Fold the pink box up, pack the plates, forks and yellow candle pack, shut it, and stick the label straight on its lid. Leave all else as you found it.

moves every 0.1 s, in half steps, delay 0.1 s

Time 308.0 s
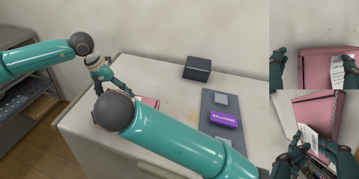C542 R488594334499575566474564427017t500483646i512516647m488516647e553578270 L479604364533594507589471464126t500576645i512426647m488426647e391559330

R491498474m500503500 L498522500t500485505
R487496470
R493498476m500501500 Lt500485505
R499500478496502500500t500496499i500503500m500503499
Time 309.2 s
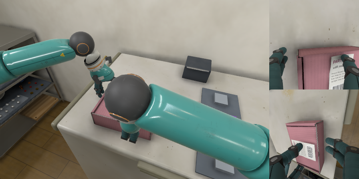C542 R500593321508590542467542415055t500464646i512535647m488536647e561559267 L479604364533594507589471463126t500575645i512426647m488426647e391559330

R517518515482508499500e496492506
R516518513482506497500e494488508
R514524511486504497500e494484506
R510528510490504498500e496492504 Lt500484506
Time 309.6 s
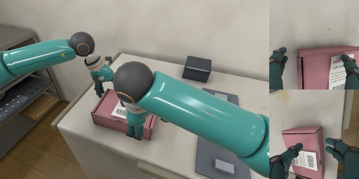C542 R503596323511595531464533413055t500464646i512535647m488536647e560557268 L479604364533594507589472463126t500575645i512426647m488426647e391559330

R506532506
R500536502
R500536502
R500534502
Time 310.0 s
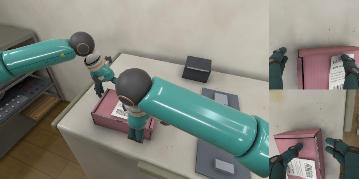C542 R504603323512595528463531412055t500463645i512535647m488536647e560558269 L479604364533594507589472463126t500575645i512426647m488426647e391559330

R502532502
hold
Lt500485505
Rt500502501
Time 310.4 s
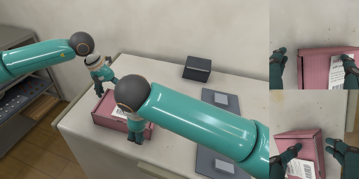C542 R504604323513594532463534414057t500462645i512535647m488536647e560559268 L479604363533594508589472464126t500575646i512426647m488426647e391559330

R502526504
Rt500502502 L496518504
L496514500
L490512488
Rt500503502 L485512471
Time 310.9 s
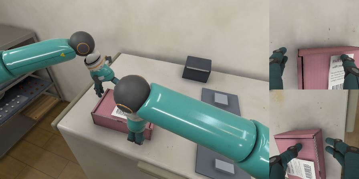C542 R504604323513594532463535414056t500462645i512535647m488536647e560559268 L479604363533594508589472464126t500574646i512426647m488426647e391558330

L480516457
L478516449t500489503
R502528504 L478518447t500491503
L478518447t500493502
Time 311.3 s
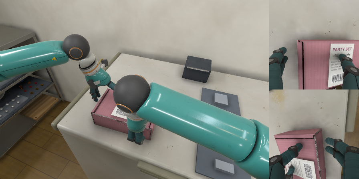C542 R504603323513594532463535414056t500463646i512535647m488536647e560559268 L476603355532594508589473465126t500570648i512426647m488426647e386558330

Rt500502501 L478520445t500494502
L480518449t500495502
L487516468
Lt500496501
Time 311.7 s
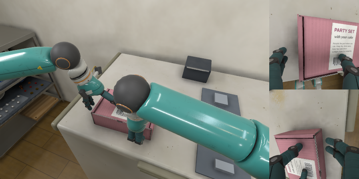C542 R504603323513594532463535414056t500463646i512535647m488536647e560559268 L472604345532594508590473465126t500571647i512426647m488426647e379558329

Lt500496501
Lt500497501
L496512500t500497501
L482512503500502508500t500497501
L468510511t500497501
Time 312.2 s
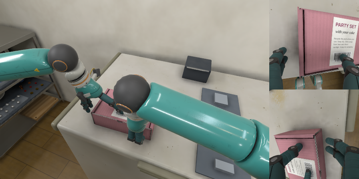C542 R504603323513594532463535414055t500463646i512535647m488536647e560559268 L471604343531595508590474465126t500574646i512426647m488426647e378558328

L473508525
Rt500502500 L491506540500500504500
L506506552
L514506557
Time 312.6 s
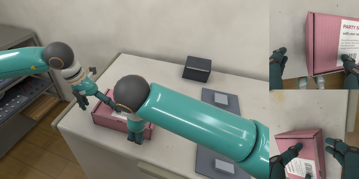C542 R504603323513594532463535414056t500463646i512535647m488536647e560559268 L467604347530595507590475464126t500576645i512426647m488426647e376558328

L516508559
L518508559
L518508557
Rt500503501 L520508551t500494502
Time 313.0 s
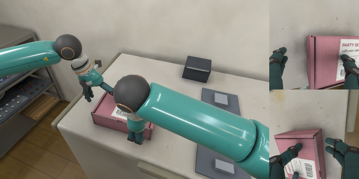C542 R504604323513594532463535414056t500463645i512535647m488536647e560559268 L470604358530595507590475464126t500575645i512426647m488426647e382558329

L531504529504496510500
Rt500503502 L544502508505496518500
L552500492507496520500
L553502482507496520500
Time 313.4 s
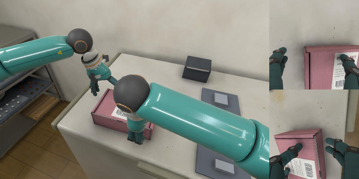C542 R504604323513594532463535414056t500463645i512535647m488536647e560559268 L476602364526596509591479464126t500572646i512426647m488426647e392556330

L533506471505496518500t500499501
L511510462t500500501
L494512456t500500501
L484512449
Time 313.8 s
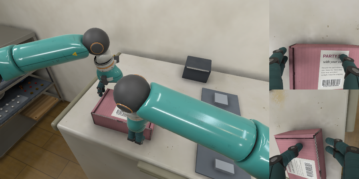C542 R504603323513594532463535414055t500463646i512535647m488536647e560559268 L482601356517598513593488466126t500574646i512426647m488426647e400554330

L482512449t500498501
L482510449
L480510449t500497501e480494501
L482510453
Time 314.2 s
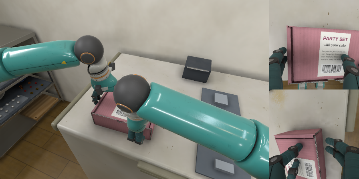C542 R504603323513594532463535414055t500463646i512535647m488536647e560559268 L479601347517598514593489466126t500576646i512426647m488426647e395554330

L487510472
L496508490t500496501
hold
hold
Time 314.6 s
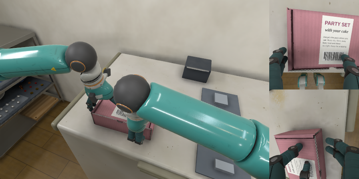C542 R504603323513594532463535414055t500463646i512535647m488536647e560559268 L477601340517598513594489466126t500576645i512426647m488426647e392553330

Rt500502500 L500490500
R502522502 L500474500
R502502502 L502464502t500499501
R502476502 L502466504t500502500
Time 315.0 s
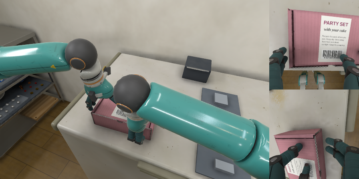C542 R504603323513594532463534414056t500463645i512535647m488536647e560559268 L477599340516598513594490466126t500573646i512426647m488426647e393552330

R504452500 L496466504t500502499
R512440494t500499500 L486466503
R533444485 L464466511
R557452480 L443466518t500501500
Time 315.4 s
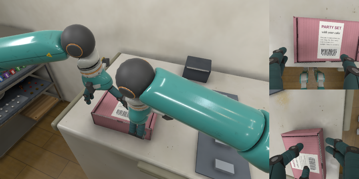C542 R506594323512595528463531412054t500465646i512535647m488536647e562553267 L475590341515598513594490466126t500574646i512426647m488426647e390547330

R577458475 L425464525
R587462469 L413464529
R593464467 L407464531
R585468471e545474424 L413468527
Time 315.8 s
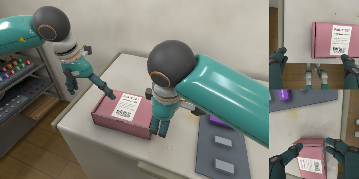C542 R523584317512595528463531412055t500464646i512535647m488536647e573548253 L458582346515598513593490466126t500575646i512426647m488426647e375544327

R555480482 L445480518
hold
R502502500498500500500 L500504502500500502500
hold
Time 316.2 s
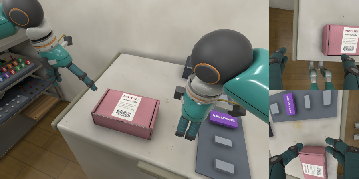C542 R532581313512595528463530412055t500464646i512535647m488536647e576545246 L448579349515598513593490466126t500575646i512426647m488426647e369542326

L500500500
hold
hold
hold
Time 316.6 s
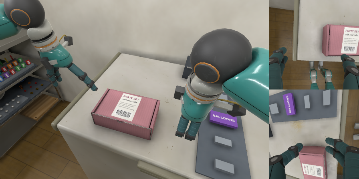C542 R532581314512595528463530412055t500464646i512535647m488536647e576545246 L448579350515598513594491466126t500575646i512426647m488426647e369542326

hold
hold
hold
hold
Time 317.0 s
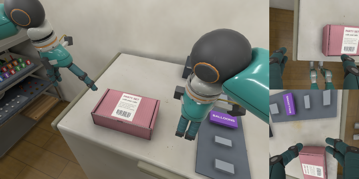C542 R532581314512595527463530412055t500464646i512535647m488536647e576545247 L449579350515598513594491466126t500575646i512426647m488426647e369542326

done
